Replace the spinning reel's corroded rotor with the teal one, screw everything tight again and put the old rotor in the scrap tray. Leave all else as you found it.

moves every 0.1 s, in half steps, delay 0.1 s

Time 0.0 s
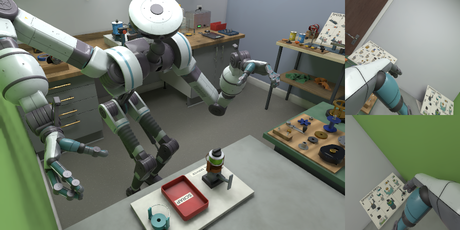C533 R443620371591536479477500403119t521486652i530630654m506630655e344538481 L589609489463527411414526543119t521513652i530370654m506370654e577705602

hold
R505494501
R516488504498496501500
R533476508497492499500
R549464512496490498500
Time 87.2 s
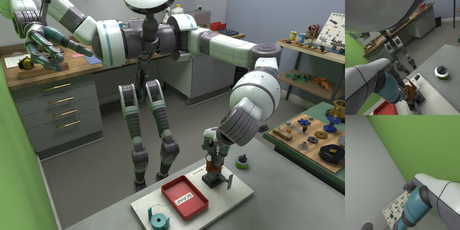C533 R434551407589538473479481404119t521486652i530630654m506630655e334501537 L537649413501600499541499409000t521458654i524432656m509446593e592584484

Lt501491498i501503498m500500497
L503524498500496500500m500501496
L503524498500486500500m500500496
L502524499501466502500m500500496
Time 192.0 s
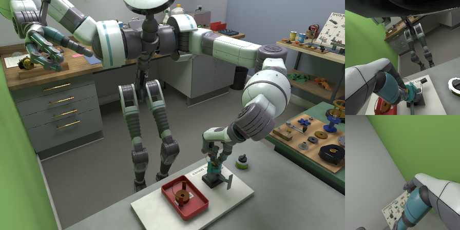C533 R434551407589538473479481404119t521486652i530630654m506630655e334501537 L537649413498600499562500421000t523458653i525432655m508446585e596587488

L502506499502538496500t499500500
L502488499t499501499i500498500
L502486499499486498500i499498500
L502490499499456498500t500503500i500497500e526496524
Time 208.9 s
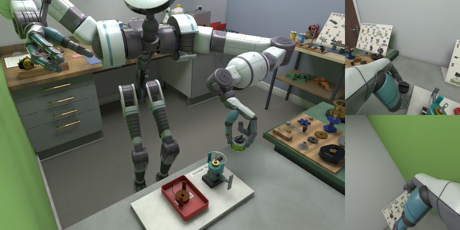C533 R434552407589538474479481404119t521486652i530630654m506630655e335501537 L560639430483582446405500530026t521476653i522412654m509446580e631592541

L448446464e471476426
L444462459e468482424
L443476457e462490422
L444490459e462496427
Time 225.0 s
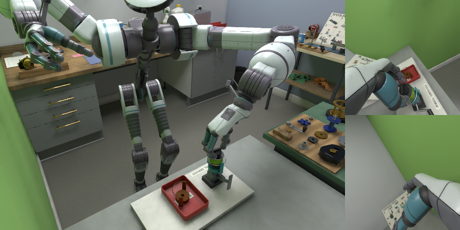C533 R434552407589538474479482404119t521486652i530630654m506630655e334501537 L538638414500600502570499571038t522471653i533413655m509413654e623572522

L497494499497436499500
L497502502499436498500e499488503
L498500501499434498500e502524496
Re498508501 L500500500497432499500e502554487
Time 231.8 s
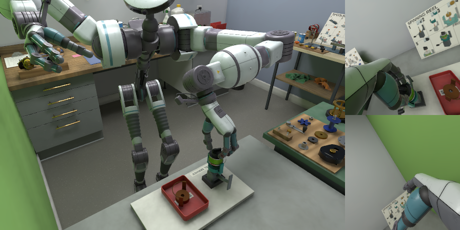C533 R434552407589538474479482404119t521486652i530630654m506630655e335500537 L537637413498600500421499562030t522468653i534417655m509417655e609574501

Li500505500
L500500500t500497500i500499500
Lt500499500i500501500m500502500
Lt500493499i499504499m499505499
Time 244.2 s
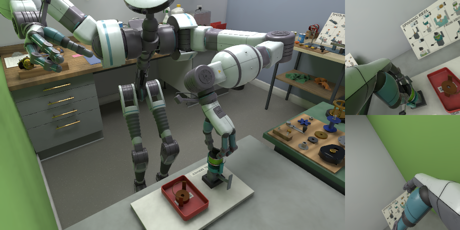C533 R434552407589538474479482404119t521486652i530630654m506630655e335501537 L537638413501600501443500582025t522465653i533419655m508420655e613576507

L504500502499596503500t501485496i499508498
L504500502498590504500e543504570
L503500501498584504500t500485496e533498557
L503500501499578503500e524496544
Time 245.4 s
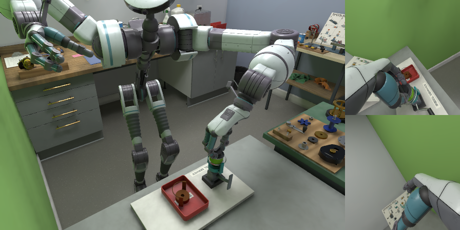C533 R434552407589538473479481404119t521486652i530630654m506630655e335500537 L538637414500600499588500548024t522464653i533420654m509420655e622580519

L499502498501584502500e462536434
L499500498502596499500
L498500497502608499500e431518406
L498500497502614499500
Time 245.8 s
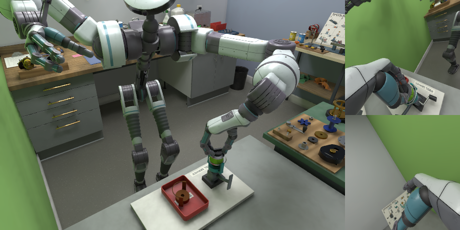C533 R434551407589538473479481404119t521486652i530630654m506630655e335501537 L538638413499600499598501480024t522464653i533420654m509420655e612587504

L496502498503616498500t500487496i499506498e412496406
L496500498503600498500t500494499i500503500m500504499
L496500498502576496500t500501500i500499500m500499500
L498500501502548496500e463484466
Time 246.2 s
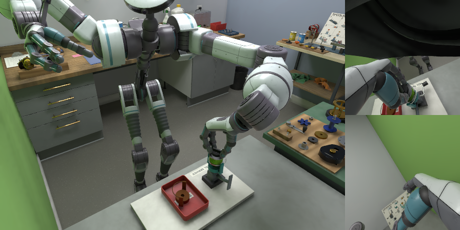C533 R434552407589538474479482404119t521486652i530630654m506630655e335500537 L538638413498600499560501420026t522465653i534419655m509419655e597587488

L500500500502524496500
L500500500501494497500t499500500i500499500m500499500e500472500
L500498500501464497500t500501500i500498500m500498500e520478518
L504500502501434497500t500505500i500494500m500494500
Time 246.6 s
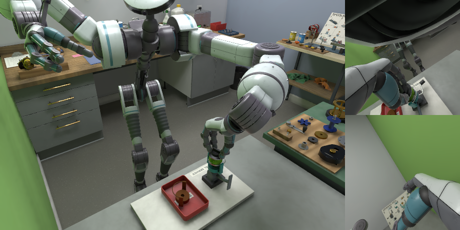C533 R434552407589538474479482404119t521486652i530630654m506630655e334501537 L538637413500600500562500421029t522467653i534418655m509418655e597582488

L502502503500412500500t500506500
L504500502499398503500
L504498502499394503500t500501500i500499500e576502587
L502500503499396503500e570486588
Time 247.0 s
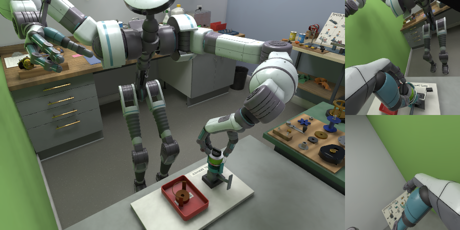C533 R434552407589538474479482404119t521486652i530630654m506630655e334502537 L538638413501600501598499480040t522472653i533413655m509412655e611583503

L499500503498400501500t500499500
L499498503497408502500e551470579
L499500503497418502500m500501500
L499500503497426502500e527454552
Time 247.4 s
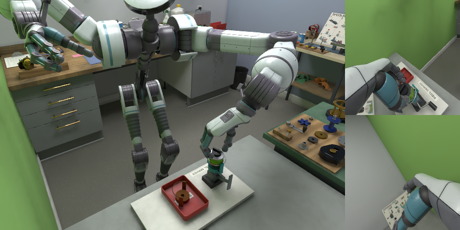C533 R434551407589538474479481404119t521486652i530630654m506630655e334501537 L538637413501600501588499547039t522471653i533413655m509412655e621576518

Re500500500 L499500503497430502500
L498498501497434502500
L498498501498438501500
L499504503500438500500e502478511
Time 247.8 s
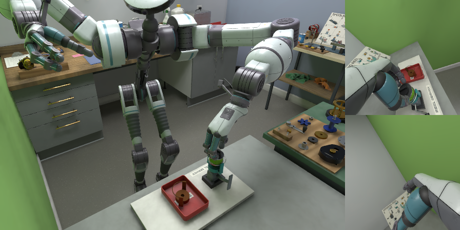C533 R434552407589538474479481404119t521486652i530630654m506630655e334501537 L538638414500600501556499583038t522471653i533413655m509413655e622565524

L498500501497436499500e504512502
L497500499497434499500e505544492
Re501500502 L499500498499432498500e499562479
L500502500501422497500e489568462
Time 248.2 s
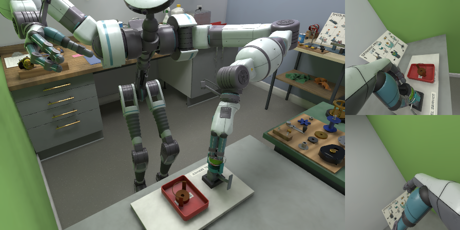C533 R434552407589538474479482404119t521486652i530630654m506630655e334501537 L538638414499600501511499599038t522471653i533413655m509413655e623572522

Re500500500 L497500499499410498500
L496500498499402498500
L496498498501398497500t500499500i500501500m500501500
L497504499502412496500t500496500i500505500m500504500
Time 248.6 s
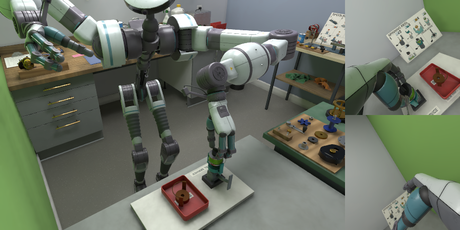C533 R434552407589538474479481404119t521486652i530630654m506630655e335501537 L538638414497600500444498583038t522471653i533413655m509413655e615577509

L496500498501434495500t500495500m500505500e449492435
L499500498501462495500i500505500m500505500
Lt499496500i500499500m500505500
L499500503501496497500t499500500i500499500m501500500
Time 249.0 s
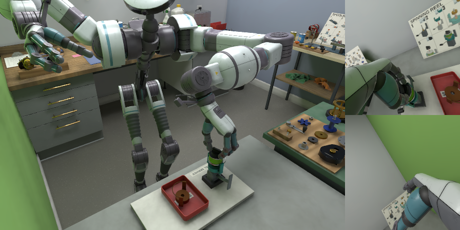C533 R434552407589538474479482404119t521486652i530630654m506630655e334501537 L537638413499600500421500561029t522467653i534417655m509418655e608576500

Lt500496499i500503499m500502499
L500500500500500500500t501490497i499507498m500505497
Lt501484496i499509498m499508497
L500500500t501488497i499506499
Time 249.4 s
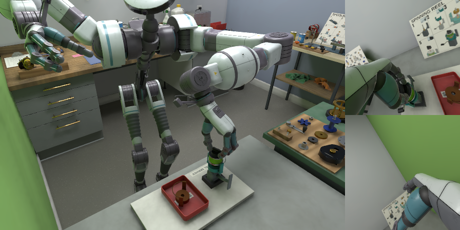C533 R434552407589538474479482404119t521486652i530630654m506630655e334501537 L537638413500600500420500560025t522464653i533419654m509419654e608576500

Lt500491498i500505499m500506498
L500500500500504500500t500492498
L500500500500516500500
L501500502500536500500
L501500502500558500500e539502549
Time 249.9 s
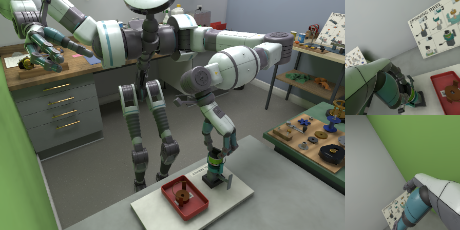C533 R434552407589538474479482404119t521486652i530630654m506630655e334501537 L537638413500600500426500567026t522465653i534419654m509419654e610576503

L501500502501582502500t501489497i499505499
L501500502499596503500t501487497i499506499m499507498e557506582
L504500502498594504500t501486497
L503500501498586504500i499507498e536494563
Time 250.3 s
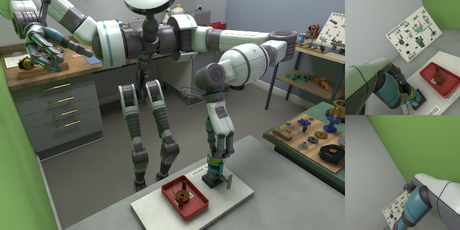C533 R434551407589538474479481404119t521486652i530630654m506630655e334501537 L537638414501600501478499597025t522465653i534419654m509419654e620577517

Re502500499 L503502501498580504500t501485496i499509498m500508497
Re499504503 L502502499499574503500m500509497e516482535
L503500501500568504500e506468517
L502500499500564504500
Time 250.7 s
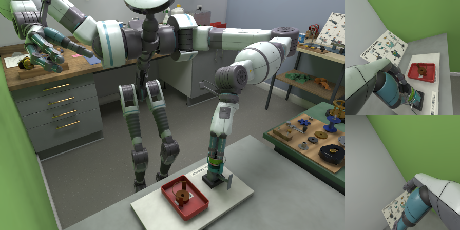C533 R434552407589538474479481404119t521486652i530630654m506630655e334501537 L538638414501600500535499594024t522464653i534419655m509419654e624572524

L503502498499564503500e502516499
L502502499499564503500
L502502499501564502500
L501502497501566502500e486536469
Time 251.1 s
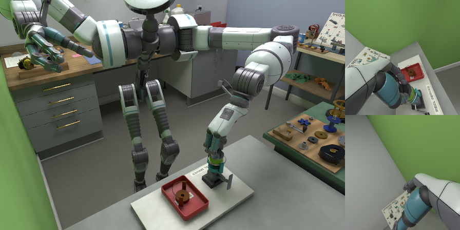C533 R434552407589538474479481404119t521486652i530630654m506630655e334501537 L538638414500600499574500568024t522464653i534419655m509420654e623578522

L499502498501574502500
L499502498501582502500
L499502498503590501500e455530429
L499502498502602499500
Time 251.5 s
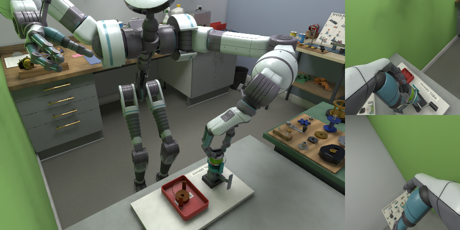C533 R434552407589538473479481404119t521486652i530630654m506630655e335500537 L538638413499600499598501517024t522464653i534420655m509420654e617585511

L499502498502614499500e423510401
L496502498503618498500
L496502498503608498500t500491498i499505499m500505499e416494413
L496500498502586496500t500498500i500501500m500501500
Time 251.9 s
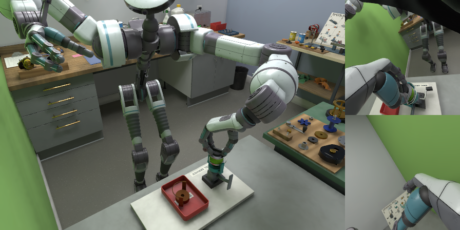C533 R434552407589538473479482404119t521486652i530630654m506630655e335500537 L538638413498600499580501439024t522465653i534420655m509420654e601587492

L499500498502558496500t500501500i500499500m500499500e453486458
L498500501502532496500
L500500500501506497500t500501500i500499500m500499500e491476494
Re500500500 L500500500501476497500i500499500m500499500e512472512
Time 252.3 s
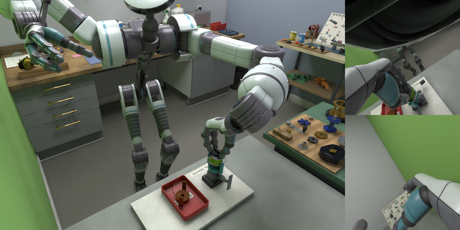C533 R434552407589538474479481404119t521486652i530630654m506630655e334500537 L538638413499600500552501415028t523467653i534418655m509418655e595584487

L503500501502448499500t500503500i500495500m500495500
L502504503502420499500t499504500i500494500m500495500
L504500502500402500500t499504500i499496500
L503500505499396503500t499502500m500497500e578506586
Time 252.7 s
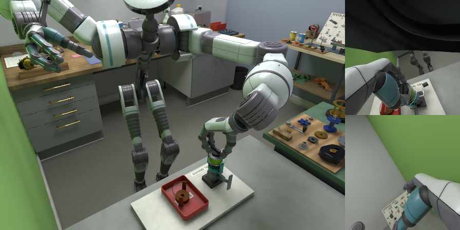C533 R434552407589538474479482404119t521486652i530630654m506630655e334501537 L538638413501600501584499446036t522470653i534413655m509414655e605584496

L502500503499396503500
L501500502498398501500e567482590
L499500503497404502500
L499500503497414502500m501500500e543468570
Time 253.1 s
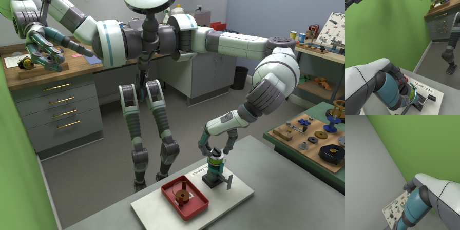C533 R434552407589538474479482404119t521486652i530630654m506630655e334501537 L538638413501600501598498519038t521471653i533413655m509412654e618580514

L499500503498422504500
L499500503497428502500m500501500e522450543
L498500501498432501500
L498498501498436501500
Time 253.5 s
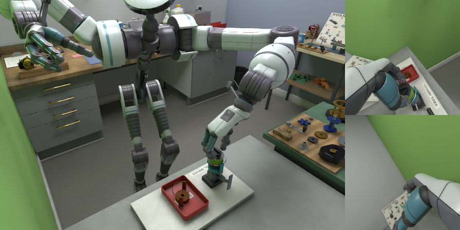C533 R434552407589538474479481404119t521486652i530630654m506630655e334501537 L538638414500600501573499569038t521471653i533413655m509412654e622570522

L498500501498438501500
L498500501497438499500e500490504
L498500501497436499500e501526495
Re500500500 L498500501499434498500e501554486
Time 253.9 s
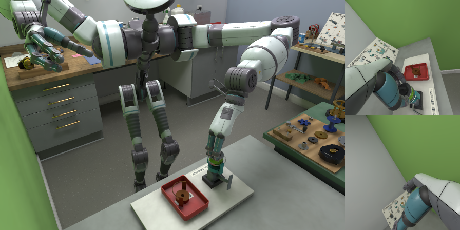C533 R434552407589538474479482404119t521486652i530630654m506630655e334501537 L538638414499600501534499594038t521471653i533413655m509413654e623568524

L500500500499426498500e494572471
Re500500500 L497502499499414498500
L496502498501404497500e460514431
L493498497501398497500
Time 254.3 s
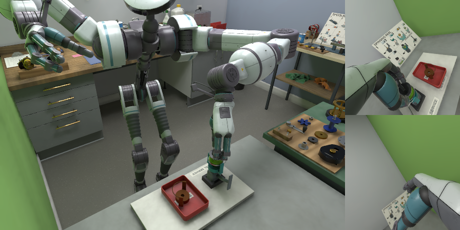C533 R434551407589538474479481404119t521486652i530630654m506630655e334501537 L538637414498600500476499597038t521471653i533413655m509413654e619577514

L496502498501404497500t500497500i500504500m500503500e438500414
L499500498500424496500t500495500i500506500m500505500
L498500501501450495500i500506500m500505500
L498500501t500496500i500506500m500505500
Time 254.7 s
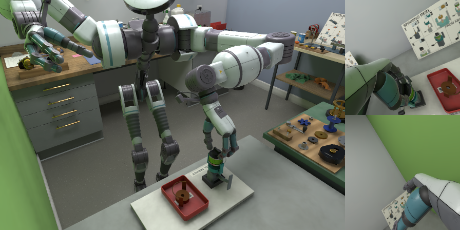C533 R434552407589538474479482404119t521486652i530630654m506630655e334501537 L537638413498600499424499565031t521468653i534416655m509416654e609577501

L500500500501494497500t500496500i500501499m500505500
Lt500501500i500500499m500505500
Lt500495499i500505499m500501499
Lt501490497i499508499m500504498
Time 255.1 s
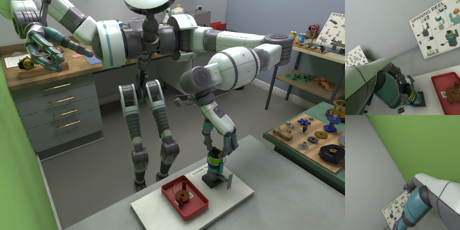C533 R434552407589538474479481404119t521486652i530630654m506630655e334501537 L537637414500600500420500560028t521467654i534418654m509420655e608577500

L500502500500502500500t501491498i499506499m500502498
L500502500500508500500m500503499
L500502500500524500500t501491498i499506498m500504498e517496520
L501500502500546500500t501490497m500505498
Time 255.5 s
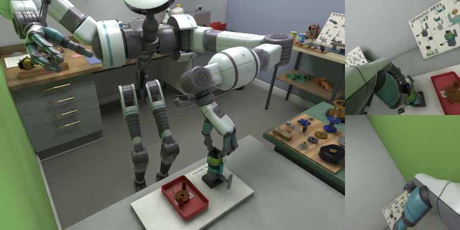C533 R434552407589538474479482404119t521486652i530630654m506630655e334501537 L537638413500600500423500564025t522466653i533420655m509419654e609577502

L501500502501572502500t501488497i499507498e546502561
L502502503501592502500t501486497i499508498m499506498e559504581
L504502502499596503500t500485497
L501502502498590504500e542504568
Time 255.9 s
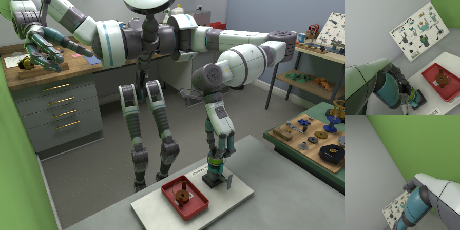C533 R434552407589538474479481404119t521486652i530630654m506630655e334501537 L537638414501600501469499595024t522465653i534420654m509420654e619578515

L503502501498584504500t500486496i499509498e533494557
L503502501499576503500m500507498e524492544
L503502501500570504500e511472526
L502502499500566504500e507472515
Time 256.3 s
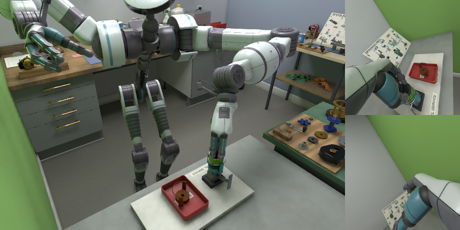C533 R434552407589538474479482404119t521486652i530630654m506630655e334501537 L537638414501600500528500596024t522464653i534420655m509420654e624574524

L503502498499564503500
L503502498501564502500
L502502499501564502500
L500502500501566502500e489536474
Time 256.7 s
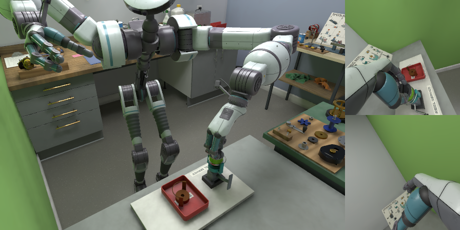C533 R434552407589538474479481404119t521486652i530630654m506630655e334502537 L538638413501600500569500572024t522465653i534420655m509420654e623577522

L500502500501570502500
L502502499501578502500
L501502497503586501500e460532435
L501502497503598501500
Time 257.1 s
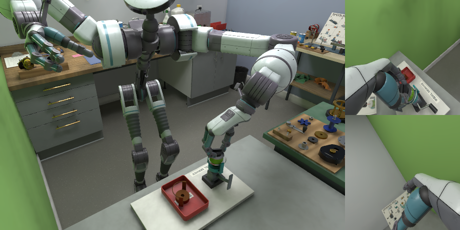C533 R434552407589538473479481404119t521486652i530630654m506630655e335501537 L538638413500600499597501526024t522465653i534420655m509420654e618585513

L498502497502608499500e429516403
L496502498502614499500e418504400
L496502498502616499500t500488497i499507498m500505498
L498502497503598498500t500495499i500503499m500502499e423492423
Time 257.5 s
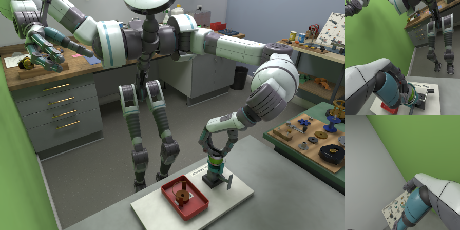C533 R434552407589538473479481404119t521486652i530630654m506630655e335500537 L538638413498600499586501449024t522465653i534420655m509420654e603588494

L499502498502574496500t500501500i500499500m500499500e441476445
Re497502499 L500500500500546496500e464468468
L500500500501522497500t500501500i500499500m500499500e482470485
L500500500502490499500m500499500
